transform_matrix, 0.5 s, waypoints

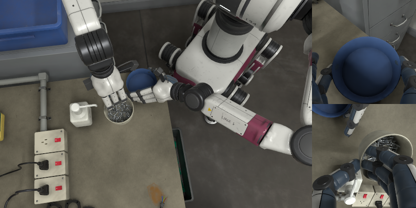R 621 -129 882, 10 15 -98, 39 90 17, 0, tips 0 -13 144, 23 10 147, 0 2 144, -23 12 147. L 493 -120 785, 12 -86 -50, -99 -5 -15, 125, tips 0 62 147, 23 -87 140, 0 -81 144, -23 -52 151. Camera 783 133 1640, -28 -18 -94, -60 80 2
right matrix: -0.916 0.391 0.095 0.621 0.401 0.904 0.145 -0.129 -0.029 0.171 -0.985 0.882; gripper: 0.000; thumb: 0.000 -0.013 0.144; index: 0.023 0.010 0.147; middle: 0.000 0.002 0.144; ring: -0.023 0.012 0.147
left matrix: -0.110 -0.987 0.118 0.493 -0.511 -0.046 -0.858 -0.120 0.853 -0.155 -0.499 0.785; gripper: 0.125; thumb: 0.000 0.062 0.147; index: 0.023 -0.087 0.140; middle: 0.000 -0.081 0.144; ring: -0.023 -0.052 0.151

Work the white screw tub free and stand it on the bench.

right matrix: -0.868 0.481 0.120 0.650 0.495 0.859 0.135 -0.112 -0.038 0.176 -0.984 0.811; thumb: 0.000 0.014 0.129; index: 0.023 -0.007 0.138; middle: 0.000 -0.008 0.139; ring: -0.023 -0.007 0.138
left matrix: -0.114 -0.987 0.111 0.493 -0.510 -0.038 -0.859 -0.120 0.853 -0.154 -0.499 0.785; gripper: 0.111; thumb: 0.000 0.057 0.148; index: 0.023 -0.088 0.140; middle: 0.000 -0.080 0.144; ring: -0.023 -0.042 0.151
